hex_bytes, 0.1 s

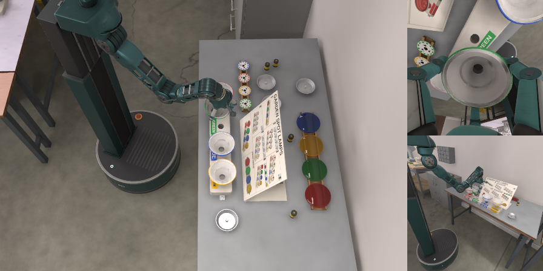R 22 1569 983, -13 98 18, -99 -11 -10, 102, tips 0 -65 153, 49 28 152, -50 29 152. Base. Camera 1741, -2 88 47, 100 3 0

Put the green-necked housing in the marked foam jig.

8117F37FF82980C7FE6988008008008008008007FF7FA7F4800800800
